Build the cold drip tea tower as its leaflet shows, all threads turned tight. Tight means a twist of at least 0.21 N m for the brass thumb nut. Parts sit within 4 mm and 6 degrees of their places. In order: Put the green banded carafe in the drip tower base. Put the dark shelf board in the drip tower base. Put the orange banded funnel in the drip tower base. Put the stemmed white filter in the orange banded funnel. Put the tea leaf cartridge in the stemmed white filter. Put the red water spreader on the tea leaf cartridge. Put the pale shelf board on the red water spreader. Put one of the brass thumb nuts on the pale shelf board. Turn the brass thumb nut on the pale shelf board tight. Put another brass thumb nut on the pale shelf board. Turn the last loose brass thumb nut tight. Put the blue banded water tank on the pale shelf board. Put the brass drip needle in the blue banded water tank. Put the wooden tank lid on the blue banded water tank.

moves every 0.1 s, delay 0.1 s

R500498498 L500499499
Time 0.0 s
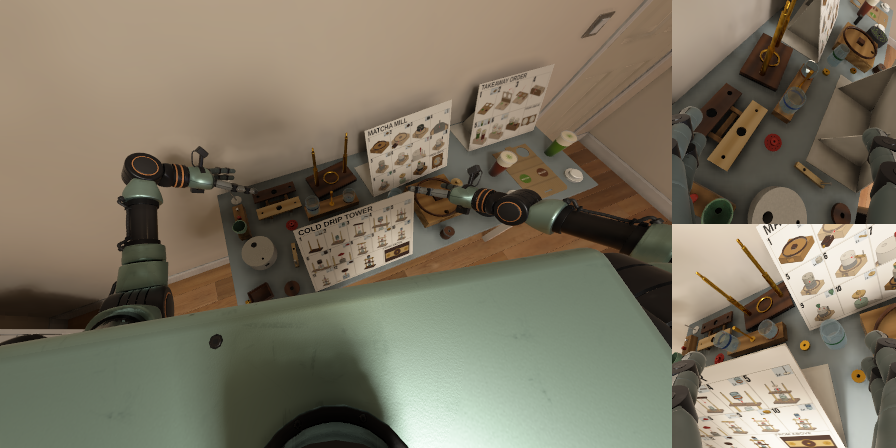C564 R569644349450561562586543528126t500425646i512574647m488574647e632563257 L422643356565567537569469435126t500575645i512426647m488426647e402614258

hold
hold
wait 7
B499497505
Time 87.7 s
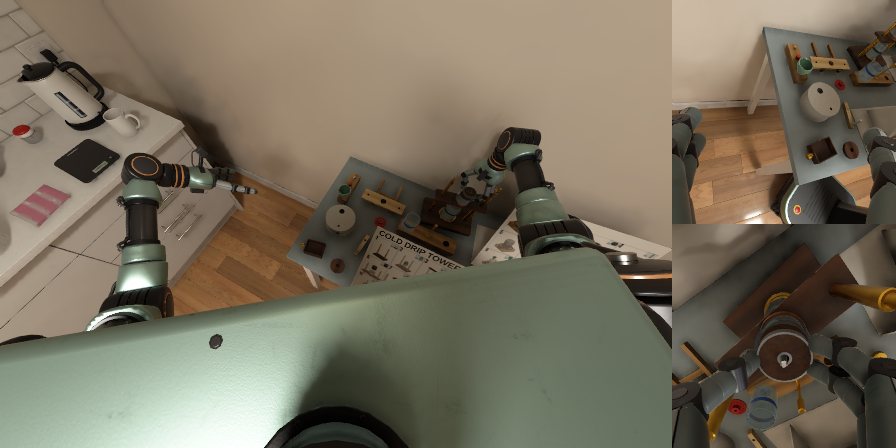C564 R618669364500600500555500416037t500472645i512527646m488525646e600601286 L422643356565567537569469435126t500575645i512426647m488426647e402614257

R499504499
R499503499
hold
hold
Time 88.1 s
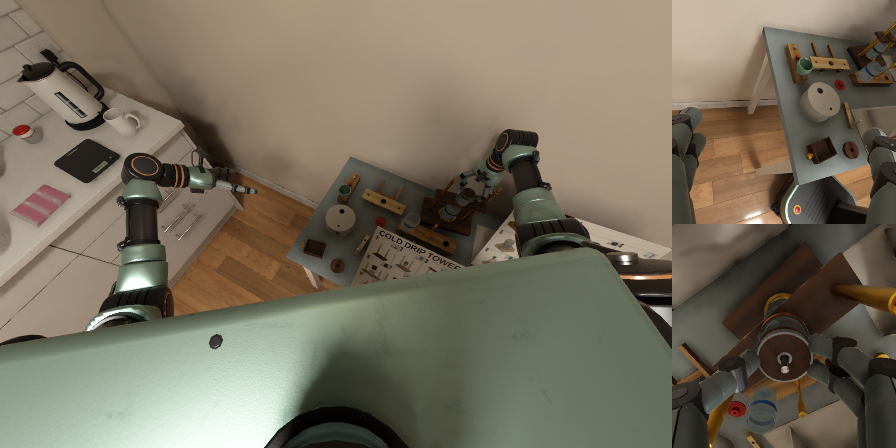C564 R618671364500600500555500416037t500472645i512527646m488525646e599601287 L422643356565567537569469435126t500575645i512426647m488426647e402614257

hold
R500500499t500508498i500494499m500494499
Rt500502500i500498500m500498500
Rt500499500i500501500m500501500
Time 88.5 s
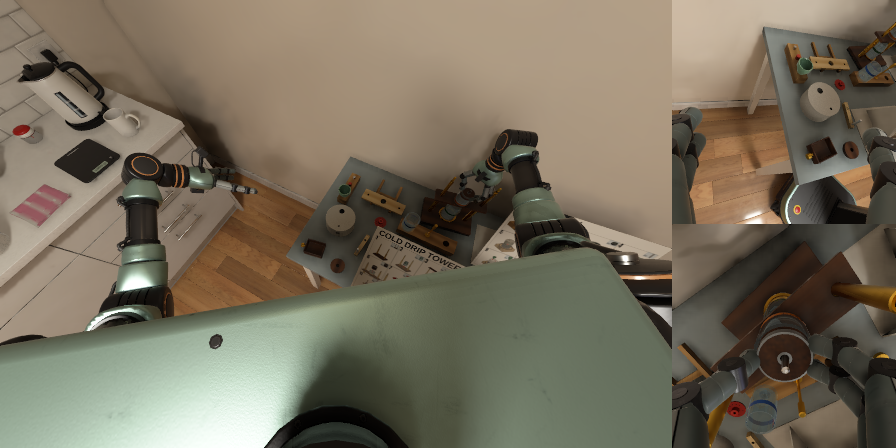C564 R618671364500600500555500416037t500472646i512527646m488526646e599601287 L422643356565567537569469435126t500575645i512426647m488426647e402614257

Rt500498500i500502500m500502500
Rt500497500i500504500m500504500
Rt500495500i500506500m500506501
Rt500494500i500506500m500509501
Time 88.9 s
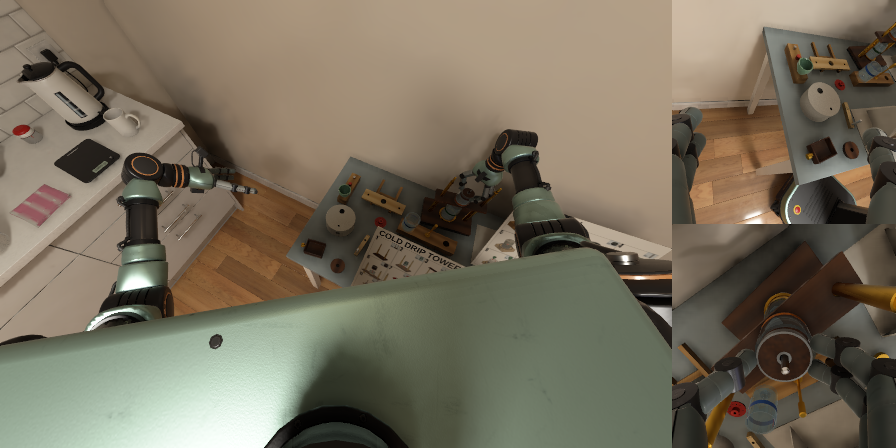C564 R617671364500600500555500416043t500469646i512530646m488528646e599601287 L422643356565567537569469435126t500575645i512426647m488426647e402614257

Ri500504500
Rt500498500m500503500
Rm500501500
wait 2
R500490498
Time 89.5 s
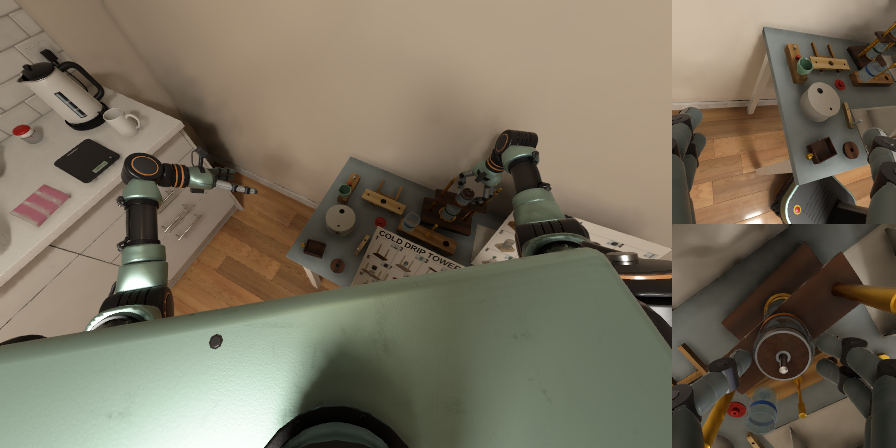C564 R618671364500600500555500416054t500464646i512535646m488535647e599601287 L422643356565567537569469435126t500575645i512426647m488426647e402614257

R500479498t500505500i500496500m500496500
R499468498t500508500i500493500m500493500
R498464495t500505499i500497500m500497500
R493469484502500501500t500503500i500498500m500497500
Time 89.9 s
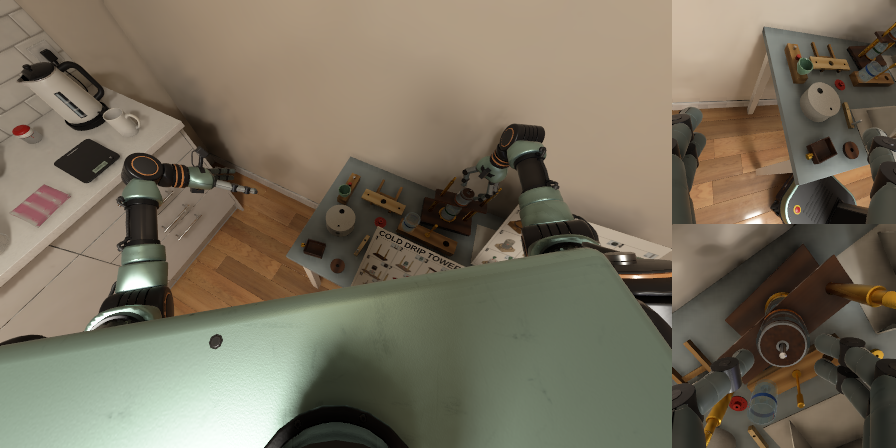C564 R617664363501600500555500416047t500468646i512532646m488532647e602600285 L422643356565567537569469435126t500575645i512426647m488426647e402614257

R486476470503499501500t500505500i500495500m500495500
R475485460504498500500
R465492460505497500500i500495500m500495500
R454501471506496501500t500504499i500498500
